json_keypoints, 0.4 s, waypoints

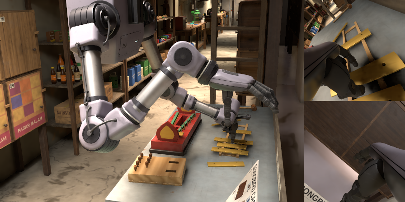R 522 -326 439, 36 1 -93, 92 14 36, 96, tips 15 -12 123, 26 105 124, 5 106 125, -16 106 122, -40 102 103. L 417 487 32, 0 0 -100, 11 -99 0, 29, tips 15 -16 125, 23 -77 126, 5 -44 74, -11 -40 66, -27 -38 59. Base. Camera 551 -1191 728, -30 91 -29, 95 31 -3
{"right": {"points": [478.7, -326.8, 550.9, 468.0, -333.8, 418.3, 575.2, -317.8, 459.5], "thumb": [15.0, -12.1, 123.1], "index": [25.9, 105.4, 124.4], "middle": [5.0, 106.3, 125.3], "ring": [-16.1, 106.2, 121.7], "little": [-39.7, 102.0, 103.2]}, "left": {"points": [417.0, 487.6, 151.8, 419.7, 462.7, 31.9, 414.3, 511.7, 31.7], "thumb": [15.2, -15.8, 124.5], "index": [23.2, -76.7, 125.7], "middle": [5.0, -43.5, 74.3], "ring": [-11.3, -40.3, 66.1], "little": [-27.1, -37.8, 59.4]}, "base": [0.0, 0.0, 0.000]}

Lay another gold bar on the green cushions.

{"right": {"points": [479.3, -326.3, 550.4, 468.2, -334.1, 417.8, 575.6, -318.0, 458.7]}, "left": {"points": [417.2, 487.6, 142.2, 420.1, 463.0, 22.3, 414.8, 511.4, 22.2], "thumb": [15.9, -16.1, 124.6], "index": [23.2, -75.6, 125.7], "middle": [5.0, -43.5, 74.4], "ring": [-11.3, -40.3, 66.2], "little": [-27.1, -38.0, 59.7]}, "base": [-0.2, 0.0, 0.000]}
